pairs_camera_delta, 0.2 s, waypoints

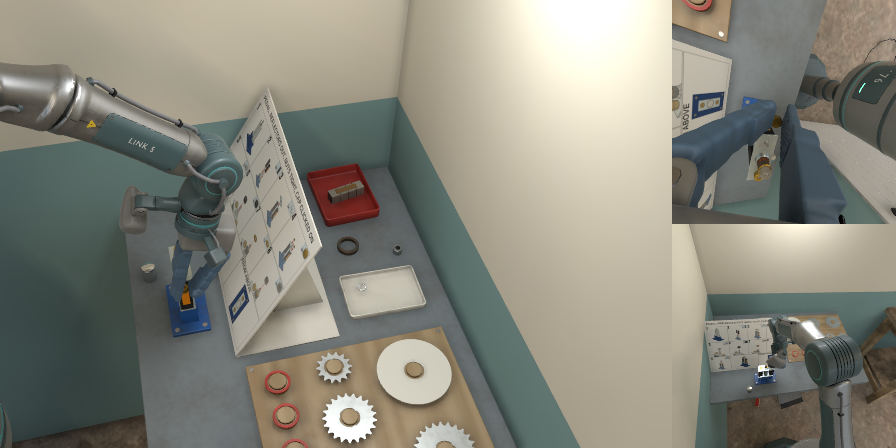R -257 110 1234, -30 79 54, -91 -6 -41, 12. Base. Camera 1145, 4 -68 -73

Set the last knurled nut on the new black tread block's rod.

position x=-7 y=-32 z=+9 rotation rx=+0.1 ry=-0.3 rz=+0.4 grip=-1 | base forward=+0 left=+0 turn_left=+0.0
